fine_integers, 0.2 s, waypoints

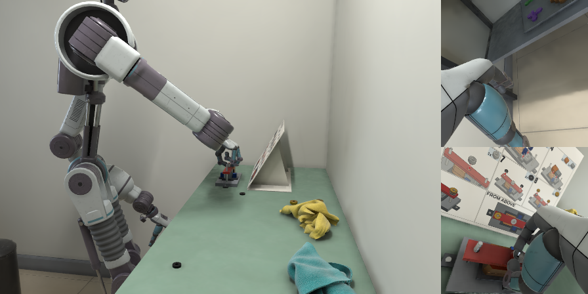R 521 211 847, 3 -6 -100, 77 -63 6, 9, tips 27 36 133, 27 75 134, 8 56 79. L 217 303 445, -6 16 -99, -100 -1 6, 119, tips 22 14 152, 30 -130 154, 6 -130 154. Camera 181 -1447 1281, 17 97 -20, 98 -18 0
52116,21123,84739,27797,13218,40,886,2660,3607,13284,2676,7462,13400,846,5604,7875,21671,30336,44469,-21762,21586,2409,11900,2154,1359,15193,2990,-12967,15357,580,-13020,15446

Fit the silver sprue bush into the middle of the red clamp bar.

51938,20980,84441,27796,13218,14,0,2660,3906,13185,2776,7060,13302,848,5613,7877,21681,30343,44483,-21758,21585,2404,11900,2156,1353,15195,2991,-12966,15358,582,-13018,15446
